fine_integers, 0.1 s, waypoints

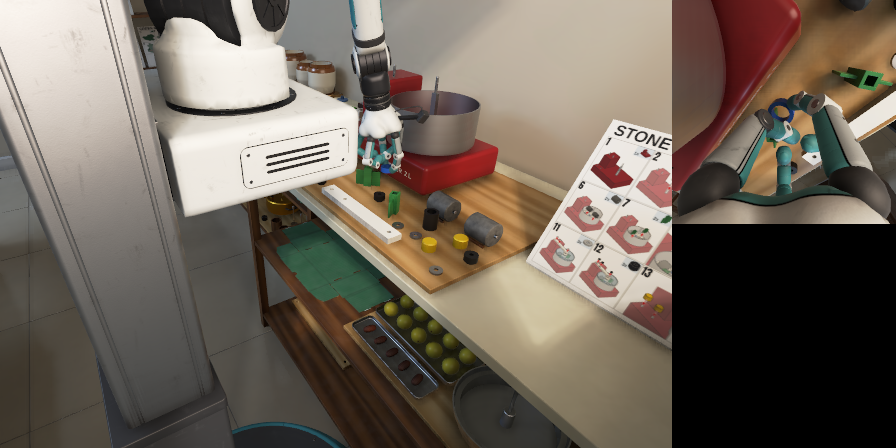R 516 274 925, 20 -6 -98, -95 25 -21, 32, tips 0 17 123, 19 -6 149, 16 22 108, -16 22 109, -26 -5 152. Base. Camera -96 -476 1347, 45 72 -53, 85 -53 0
51568,27429,92541,-18340,23783,-2564,3166,0,1743,12280,1866,-563,14857,1616,2200,10849,-1578,2162,10877,-2561,-468,15210,0,0,0

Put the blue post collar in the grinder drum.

47602,38119,92541,-18367,23823,-2570,3172,0,1753,12269,991,-370,14464,1618,2211,10841,-1579,2177,10896,-1550,-366,14910,16,-45,-1
